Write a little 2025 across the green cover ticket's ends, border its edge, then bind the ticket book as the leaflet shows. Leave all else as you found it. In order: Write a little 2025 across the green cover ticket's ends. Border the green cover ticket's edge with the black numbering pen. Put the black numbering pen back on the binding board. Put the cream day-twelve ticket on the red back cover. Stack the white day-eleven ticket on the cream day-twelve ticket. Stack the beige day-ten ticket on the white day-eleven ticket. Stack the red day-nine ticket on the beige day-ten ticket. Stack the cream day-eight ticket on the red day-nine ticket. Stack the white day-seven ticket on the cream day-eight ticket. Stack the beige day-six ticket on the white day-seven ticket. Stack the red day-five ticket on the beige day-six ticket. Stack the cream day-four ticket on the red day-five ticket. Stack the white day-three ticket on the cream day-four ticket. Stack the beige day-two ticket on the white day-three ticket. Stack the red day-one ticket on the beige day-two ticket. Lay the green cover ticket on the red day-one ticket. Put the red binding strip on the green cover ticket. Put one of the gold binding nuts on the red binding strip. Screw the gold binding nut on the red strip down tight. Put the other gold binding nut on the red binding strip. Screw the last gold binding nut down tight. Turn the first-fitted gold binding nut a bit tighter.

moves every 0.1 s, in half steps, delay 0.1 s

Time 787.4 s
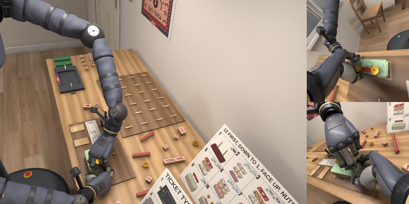C539 R465710392465557574591500542045t515515624i525576625m506575625r490542556l478542551e393646337 L466701398500600501535499594030t515476624i523430626m506432625r490459558l478459552e453601473

L497498499498422501500r500501504l501502505
L500498500497438499500r500500503l500500503
L500500500499450498500r500500502l500500503
L499500498500456500500r500500502
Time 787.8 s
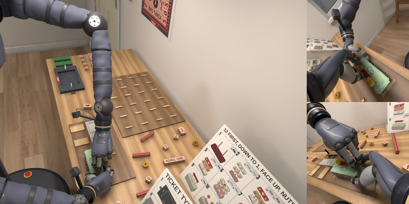C539 R465710392465557574590500543045t515515624i523576625m506576625r490543556l478542551e393646337 L466701398500600500486500599031t515476624i524430626m506430625r490460563l478460557e455591470

L501498497500456500500r500500502e502476470
L502498499500452500500r500500502l500500502e500490483
L499502504502460499500r500500502
L499502503502480499500e499500492
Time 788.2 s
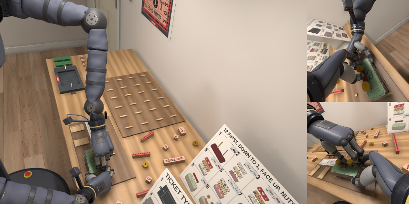C539 R465710392465557574590500543045t515515624i523576625m506576625r490543556l478542551e393646337 L466701398500600500454500589031t515476624i524430626m506430625r490460565l478461559e455587465

hold
hold
hold
Lt500495500i500506500m500507501
Lm500509501
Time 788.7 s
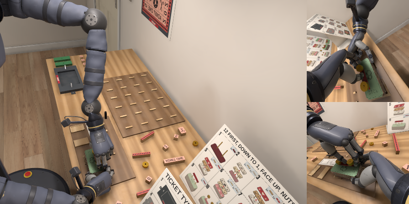C539 R465710392465557574590500543045t515515624i523576625m506576625r490543556l478542551e393645338 L466701398500600500452500588029t515475624i524431626m506432625r490460566l478461560e455587465

Rt502526495m501487497 Lt500495500i500506500m500505500
Lt500496500i500506500m500504500
Lt500496500m500501500
Lt501496499i500503499m500503499
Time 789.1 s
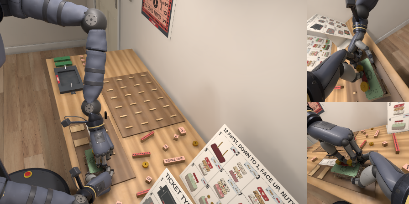C539 R465710392465557574591500543045t515515624i523576625m507576626r490543556l478542551e393645337 L466701398500600500452500588019t515471625i524437626m506438626r490460566l478461560e455587465

Lt502484495i499508497m500508496r500499498l501500498
Lt503475491i498512495m500512494r500500497
L500498500500510500500t502479492m500509496l501500497
L499498498500530500500t502481494i498511497r500500497l501500497
L499498498500554500500t501486496i498509498m499506498r500500497
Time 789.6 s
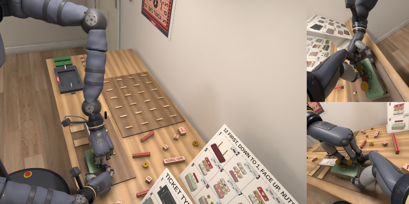C539 R465710392465557574591500542045t515515624i523576625m507575626r490543556l478542551e393645337 L466701398500600500458500591015t516469624i524437625m506440625r490460563l479461557e455588466

L499498498498576501500r500500497l500500498
L499498498498586501500t500487496r500500497l500500498
L499498498499588498500i499508497m500504498l500500498e490552514
L499498498500590500500t499486496r500499497l500499498e484562497
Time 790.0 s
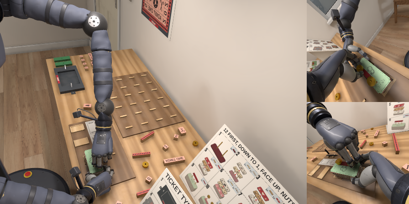C539 R465710392465557574591500542045t515515624i523576625m507575626r490543556l478542551e393646337 L466701398500600500514500599016t516470624i524437626m505441625r491460560l479461554e454596471

L500498500500590500500l500499498e480564475
L500498500500582500500t499484495i498509497m500505498l500499498
L500498500501568502500r499499499
L497498499501548502500t498485495l500499499
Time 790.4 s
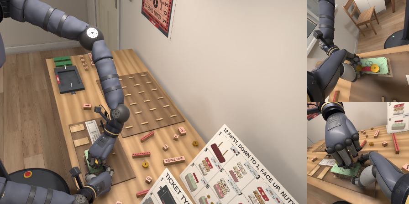C539 R465710392465557574591500542045t515515624i523576625m507575626r490543556l478542551e393646337 L466701398500600500570500571015t517469624i524437626m505440625r491459557l479459552e450607462

L497498499500522500500
L498498501500506500500m501506498r500499499l500499499
hold
Lt498485495r500498499
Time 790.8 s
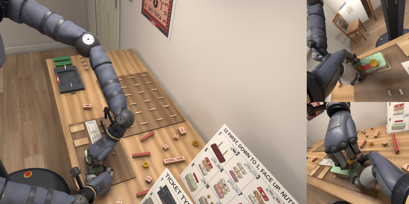C539 R465710392465557574591500543045t515515624i523576625m507575626r490543556l478542551e393646337 L466701398500600499580501560015t516469624i524437626m506440625r490458556l478458551e449608459

Lm500507497
Lt498488497i499508498m500505498r500499500
L500498500500496500500t499495499i500503499m500502499r500501500
L500498500500490500500t500501500i500499500m500499500
L500500500500476500500t500502500i500498500m500498500
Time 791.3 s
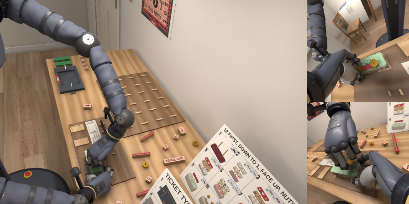C539 R465710392465557574591500543045t515515624i523576625m507575626r490543556l478542551e393646337 L466701398500600500579501562017t516470624i524437626m506439625r490457556l478458551e450607460

L500500500500456500500t500503500i499497500m500497500
L501500502500436500500t500503500i499496500m500496500
L499500503500420500500t500505500i500495500m500492500r500501504l500500503
Rt503527494i499487498m499487496 L498498501500414500500t499503500l500501503
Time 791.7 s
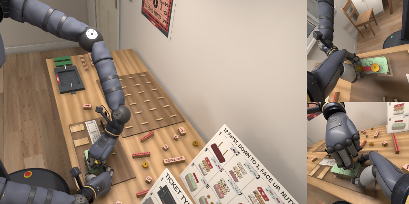C539 R465710392465557574591500543045t515515624i523576625m507575626r490543556l478542551e393646337 L467701398500600500550500587024t516473624i524433626m506436625r490458556l478458551e452603472

L497498499500416500500t499502500m500496500r500502507l501502506
L497498499499428498500r500501505l500501503
L500500500499444498500r500500504l501502504
L502500499500452500500r500500502l501501503
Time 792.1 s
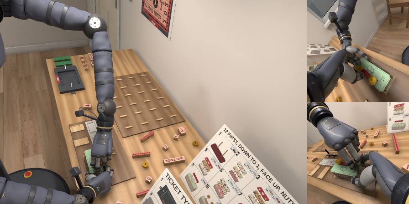C539 R465710392465557574591500543045t515515624i524576625m506576626r490543556l478542551e393646337 L466701398500600500494500600031t515476624i524430626m506430625r490460563l478460556e455592471

L502498499498454501500r500500502l501501503e503470467
L500498500499452498500r500500502e501484478
L499502503502454499500e500494487
L499502503502472499500
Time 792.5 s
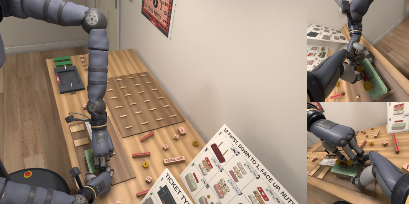C539 R465710392465557574591500543045t515515624i524576625m506575626r490543556l478542551e393646337 L466701398500600499459501591031t515476624i524430626m506430625r490460566l479461559e455588466

hold
hold
hold
Lt500495500i500506500m500505500
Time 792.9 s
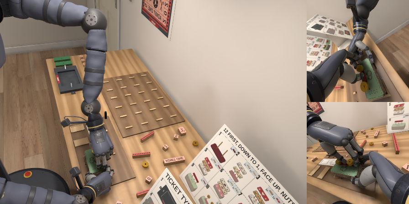C539 R465710392465557574591500543045t515515624i524576625m506575626r490543556l478542551e393646337 L466701398500600500452500588031t515476624i524430626m506430625r490460566l479461559e455587465

hold
Lt500495500i499507500m500505500
Lt500495500i499506500m500505500
Lt500496499i499503499m500502499
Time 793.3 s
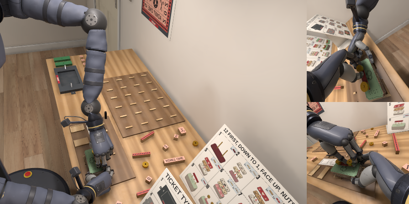C539 R465710392465557574591500542045t515515624i524576625m506575626r490543556l478542551e393646337 L466701398500600500452500588020t515472625i524437626m506436626r490460566l479461559e455587465

Lt501486495i499506497m500505497r500500498l500499498
L500500500500504500500t502477492i499510496m500509496r500500497l500500497
L500500500500524500500l501500497
L501498497500548500500t501481493m500508497r500500497l501500497
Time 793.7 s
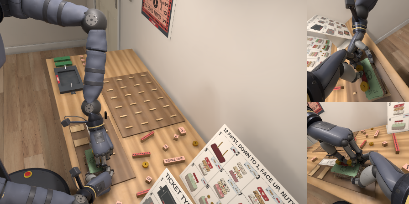C539 R465710392465557574591500543045t515515624i524576625m506576626r490543556l478542551e393646337 L466701398500600500459500591016t516470624i524438625m506438624r490460563l479461557e455588466

L501498496500570500500t501477491i498511496m499509496r500500497
L501498497500584500500t500479493i498509497m499507497l500500498
L499498498498590501500t500477491i498510496m500508496r500500497l500500498
L499498498498592501500t500475490i498512496m500509496l500500498e485564505
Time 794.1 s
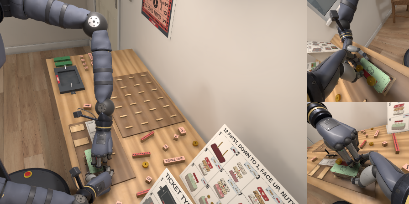C539 R465710392465557574591500542045t515515624i524576625m506575626r490543556l478542551e393646337 L466701398500600500516500599016t517470624i524438625m506439624r490460560l479461554e454595471

L501498497500592500500t500474490r500499497l500499498e478570487
L500500500502586499500
L500500500500572500500t499475491l500499499
L499498498500556500500t499476491r499499498l500499499
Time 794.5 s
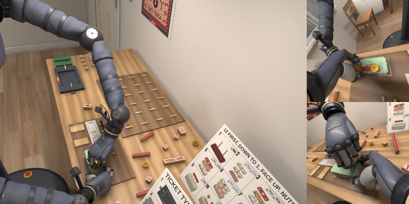C539 R465710392465557574591500542045t515515624i524576625m506575626r490543556l478542551e393646337 L466701398500600500571500570015t517469624i524438625m506438624r491459558l479460552e450606464

L499498498500532500500t498478491
hold
Lt497480492i498511496m500508496r500498499l500499499
Lt497480493m500507497
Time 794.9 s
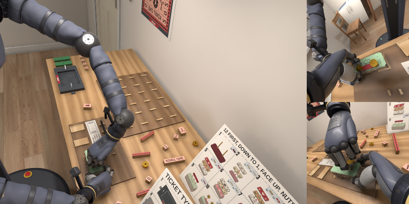C539 R465710392465557574591500542045t515515624i524576625m506575626r490543556l478542551e393646337 L466701398500600500580500560016t517469624i524438625m506438624r490458556l478459551e449608460

Lt498486496i499508498m500505498r500499500
L499498498500496500500t499496499i500502500m500502500r500501500l500501501
L499498498500488500500t500501500i500499500m500499500
L500500500500472500500t500502500i500498500m500498500r500501500
L500500500500452500500t500502500i500496500m500496500
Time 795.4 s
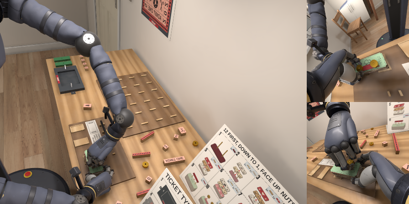C539 R465710392465557574591500543045t515515624i524576625m506575626r490543556l478542551e393646337 L466701398500600500576500566019t517471624i524437625m506437625r490458556l478459551e450607463

L501500502500432500500t500503500i500495500m500495500r500500501
L501500502500420500500t499504500i500495500m500495500r500502503l501501504
L499498503500414500500i500497500r500501506l501501503
L498498501500416500500t498502500m501498501l501501506
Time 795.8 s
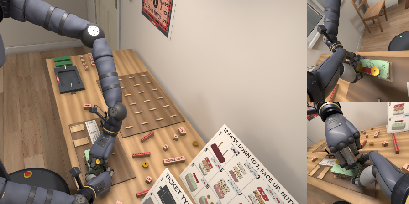C539 R465710392465557574591500543045t515515624i524576625m506575626r490543556l478542551e393646337 L467701398500600500532500595028t517475624i524431625m506432625r490459558l478460553e453600474

L499500498500432500500r500500503
L499500498500448500500r500500502l500501504
L499500498499456498500r500500502l500500502
L500498500499456498500r500500502e503472471
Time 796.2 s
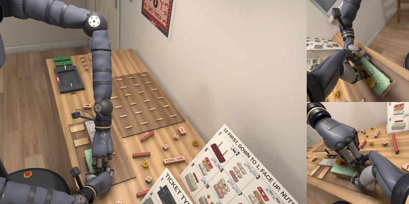C539 R465710392465557574591500543045t515515624i524576625m506575626r490543556l478542551e393646337 L466701398499600500484500599030t515476624i524431625m507431625r490459563l478461558e455589468

L501498502500454500500r500500502
L501502504500456500500r500500502e500494487
L500502500500472500500
hold
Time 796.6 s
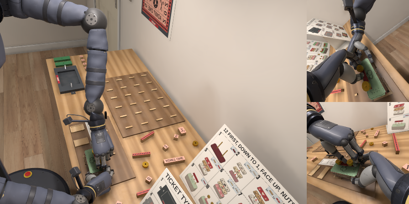C539 R465710392465557574591500543045t515515624i524576625m506575626r490543556l478542551e393646337 L466701398500600499453500588030t515476624i524431625m507431626r490459565l478461559e455587465

hold
hold
Lt500496500i500505500m500506500
Lt500491500
